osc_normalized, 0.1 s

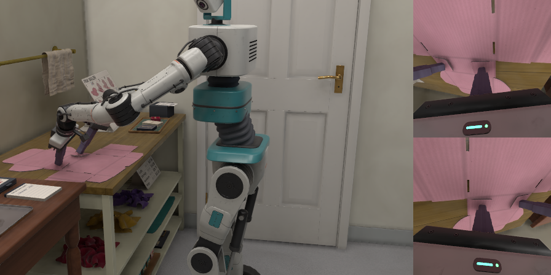R 638 35 24, 45 29 -84, 3 94 34, 0. L 643 188 24, 43 -32 -84, 3 94 -34, 0. Base. Camera -332 1634 577, 25 -93 -26, -97 -26 1

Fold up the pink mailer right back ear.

[0.000, 0.000, 0.000, 0.000, 0.000, 0.000, 1.00, 0.000, 0.000, 0.000, 0.000, 0.000, 0.000, 1.00, 0.000, 0.000, 0.000]
